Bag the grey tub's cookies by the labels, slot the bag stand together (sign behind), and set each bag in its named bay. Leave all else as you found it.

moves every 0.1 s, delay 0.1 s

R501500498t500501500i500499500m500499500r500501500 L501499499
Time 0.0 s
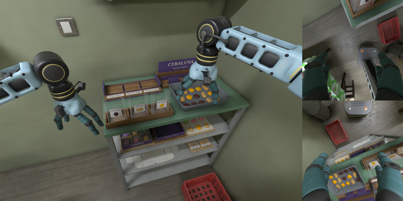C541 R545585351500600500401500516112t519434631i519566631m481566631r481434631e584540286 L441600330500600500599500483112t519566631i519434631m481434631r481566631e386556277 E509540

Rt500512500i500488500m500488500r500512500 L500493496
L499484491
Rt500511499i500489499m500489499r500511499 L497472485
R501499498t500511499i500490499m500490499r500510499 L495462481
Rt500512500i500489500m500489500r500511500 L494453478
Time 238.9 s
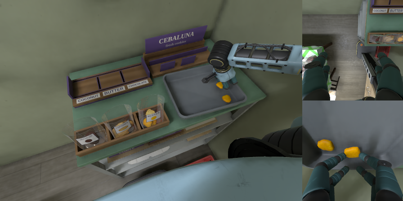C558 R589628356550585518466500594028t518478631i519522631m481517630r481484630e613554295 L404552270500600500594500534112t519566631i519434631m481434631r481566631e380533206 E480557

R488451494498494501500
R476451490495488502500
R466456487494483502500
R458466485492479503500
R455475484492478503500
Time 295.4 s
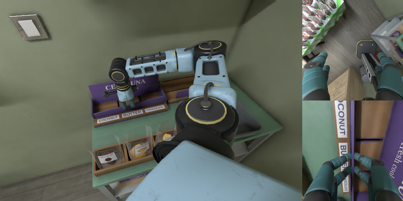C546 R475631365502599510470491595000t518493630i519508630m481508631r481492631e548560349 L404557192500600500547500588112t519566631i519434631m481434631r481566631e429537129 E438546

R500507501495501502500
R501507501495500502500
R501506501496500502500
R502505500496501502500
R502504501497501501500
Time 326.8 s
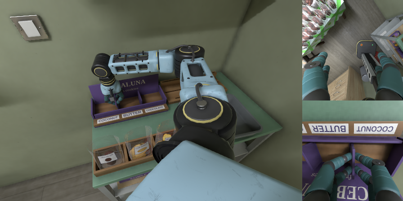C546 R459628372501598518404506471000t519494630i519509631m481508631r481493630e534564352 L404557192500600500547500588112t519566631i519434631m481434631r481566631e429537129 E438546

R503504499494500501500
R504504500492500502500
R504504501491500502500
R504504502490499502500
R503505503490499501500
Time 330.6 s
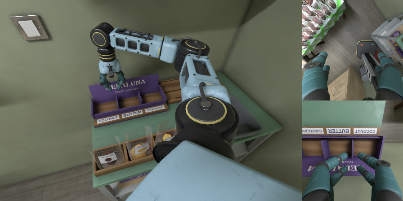C546 R460602374497600500405497470022t519481631i519519631m481519631r481481631e534559352 L404557192500600500547500588112t519566631i519434631m481434631r481566631e429537129 E438546

R501473499
hold
hold
hold
hold
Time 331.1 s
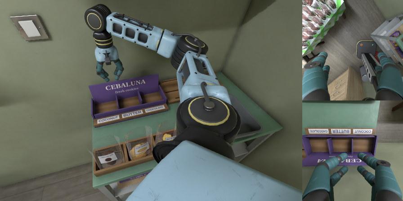C546 R460593374498600500405498470022t519481631i519519631m481519631r481481631e533558352 L404557192500600500547500588112t519566631i519434631m481434631r481566631e429537129 E438546

B501502497
B503506488
B507513475
B512520461
B516527449
B520531439
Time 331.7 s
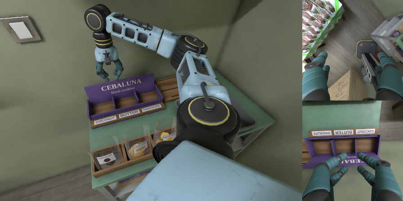C546 R460593374497600499405497470022t519481631i519519631m481519631r481481631e532558350 L403557192500600500547500588112t519566631i519434631m481434631r481566631e424537130 E438546

B522535430
B524538424
B525540420
B526540420
B526539421
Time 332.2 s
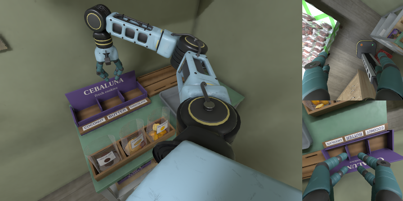C546 R460593374498600500405498470022t519481631i519519631m481519631r481481631e532558352 L404557192500600500547500588112t519566631i519434631m481434631r481566631e428537129 E438546

B524538425
B521535432
B518530441
B515524452
B511518464
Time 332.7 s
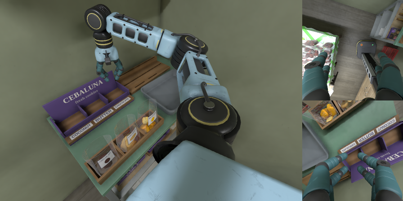C546 R461593374498600500405498470022t519481631i519519631m481519631r481481631e534558352 L404557192500600500547500588112t519566631i519434631m481434631r481566631e427537130 E438546

B507511477
hold
hold
hold
hold
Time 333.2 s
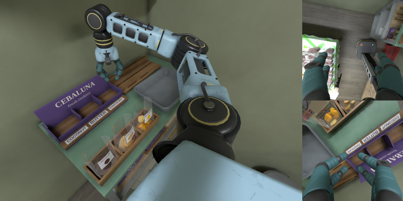C546 R461593374498600500405498470022t519481631i519519631m481519631r481481631e533558352 L404557192500600500547500588112t519566631i519434631m481434631r481566631e429537129 E438546

hold
hold
hold
hold
hold
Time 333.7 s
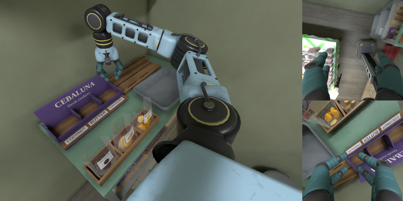C546 R460593374498600500405498470022t519481631i519519631m481519631r481481631e533558352 L404557192500600500547500588112t519566631i519434631m481434631r481566631e429537129 E438546

E503501
E521507
E550517
E580526
E594531
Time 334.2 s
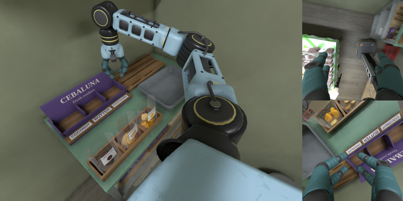C548 R476593378498600500402498481022t519481631i519519631m481519631r481481631e545557349 L400556203500600500556500583112t519566631i519434631m481434631r481566631e419537138 E444548

E584528
E556519
hold
hold
hold
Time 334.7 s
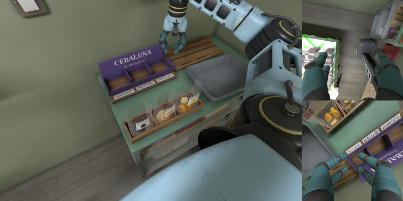C555 R526590379498600501401498514022t519481631i519519631m481519631r481481631e582555329 L397554240500600500581500559112t519566631i519434631m481434631r481566631e393534172 E464554

hold
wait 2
R495500489500504500500t500492501i500508500m500508500r500492501
R490500478500509500500t500480501i500520500m500520500r500480501
R483501465500514500500t500479500i500522500m500521500r500479500
R479501457500517500500i500516500
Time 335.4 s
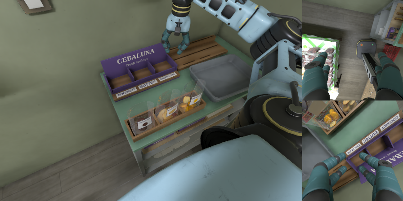C555 R526591377498600501402498518038t519472632i519526631m481526631r481474631e583555328 L397554240500600500581500559112t519566631i519434631m481434631r481566631e392534172 E464554

R475501451499520500500
R473502447499521500500
R473502445499522500500m500502500r500498500
R473502445499523500500
R473501444498523500500
